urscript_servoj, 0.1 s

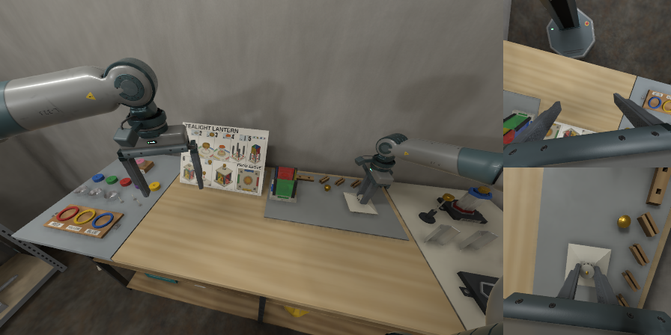R joints 91 76 -103 93 -91 78 -52, 533 -587 51, -1 -1 -100, 94 -35 0, 32. L joints 104 33 -83 114 -73 98 -97, 510 115 281, 0 0 -100, 0 100 0, 128. Torso joints 724. Base. Camera 140 -20 612, 77 -16 -62, -21 -98 0
servoj([1.5829, 1.3232, -1.7968, 1.6153, -1.5837, 1.3600, -0.9161]) # right
rq_move(190) # right
servoj([1.8169, 0.5681, -1.4529, 1.9909, -1.2780, 1.7109, -1.6847]) # left
rq_move(0) # left
set_torso([0.724])
set_base([0.000, 0.000, 0.0000])

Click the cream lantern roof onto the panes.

servoj([1.6143, 1.3289, -1.7763, 1.6331, -1.5782, 1.4069, -0.9099]) # right
rq_move(210) # right
servoj([1.8170, 0.5688, -1.4527, 1.9921, -1.2779, 1.7108, -1.6843]) # left
set_base([0.000, 0.000, 0.0003])
